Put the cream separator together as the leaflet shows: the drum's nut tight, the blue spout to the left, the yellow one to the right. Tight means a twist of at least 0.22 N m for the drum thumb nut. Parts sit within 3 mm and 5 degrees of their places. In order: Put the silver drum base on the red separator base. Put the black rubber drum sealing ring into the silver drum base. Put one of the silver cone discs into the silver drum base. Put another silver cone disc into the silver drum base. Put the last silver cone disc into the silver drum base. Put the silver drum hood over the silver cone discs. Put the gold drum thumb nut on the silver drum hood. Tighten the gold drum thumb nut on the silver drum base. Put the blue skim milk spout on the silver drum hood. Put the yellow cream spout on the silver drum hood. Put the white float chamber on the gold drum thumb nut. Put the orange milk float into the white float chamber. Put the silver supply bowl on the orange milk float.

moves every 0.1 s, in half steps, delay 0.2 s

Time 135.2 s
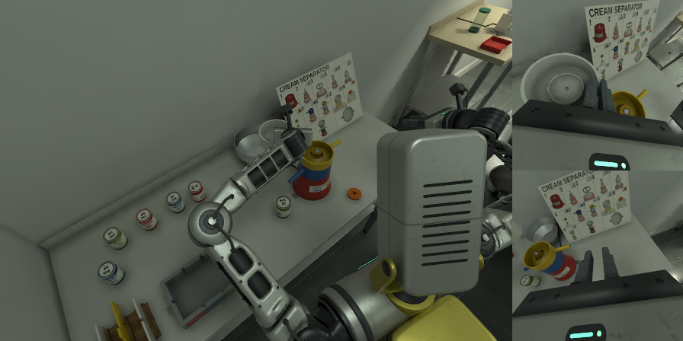C551 R613642407463557573589500545018e687654346 L528652412510555583599500488005e473623312

L596476479
L594486479
L584506480
L570524485e544492520
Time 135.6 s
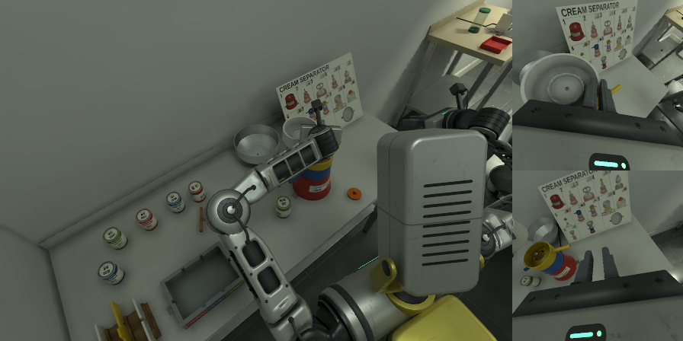C551 R613642407463557573589500545018e687654346 L548646408512554583599500486005e483618316

L541534492e527500515
L515536495500502500500e507508509
L502524498
hold
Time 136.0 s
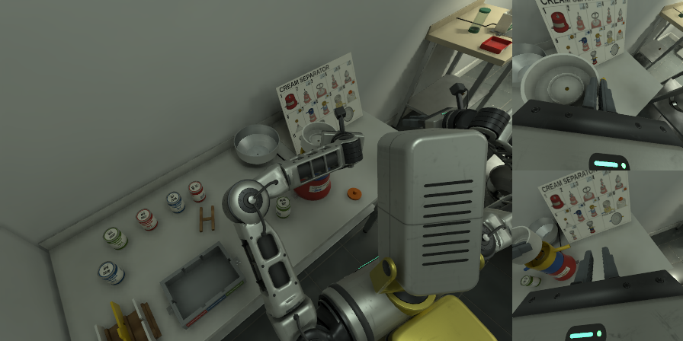C551 R613642407463557573589500545018e687654346 L560652405512554583599500486005e492616321

L500500500
hold
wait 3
L500506500
L500512500498500500500
